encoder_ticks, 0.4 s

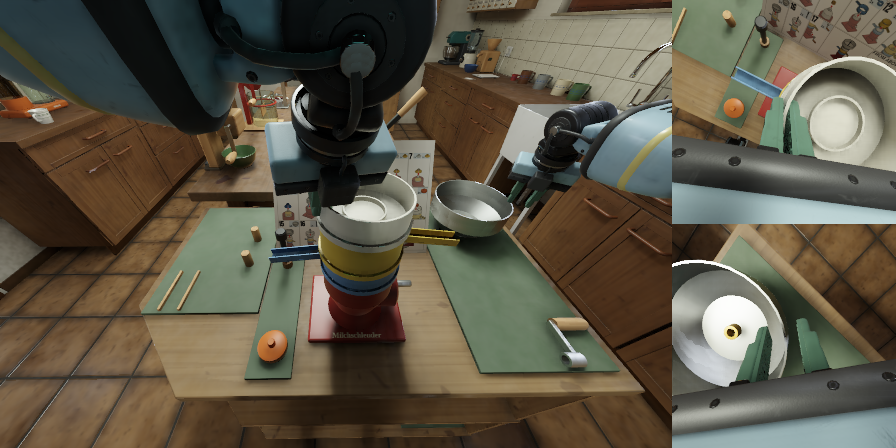R joints 129 43 -104 52 -91 78 43, 682 -480 946, 22 -15 -96, -56 -83 1, 28. L joints 155 13 -95 105 -78 93 104, 450 20 1104, 39 14 -91, 26 -96 -4, 4. Torso joints 379. Base. Head 0 42. Camera 208 0 1288, 74 0 -67, 0 -100 0
3514,2540,870,2635,1014,2935,2537,28,3815,2194,969,3242,1157,3109,3234,4,379,0,0,2048,2047,2525

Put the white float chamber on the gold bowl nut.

3512,2539,869,2633,1014,2934,2536,28,3791,2205,985,3259,1133,3109,3252,0,379,0,0,2048,2047,2525
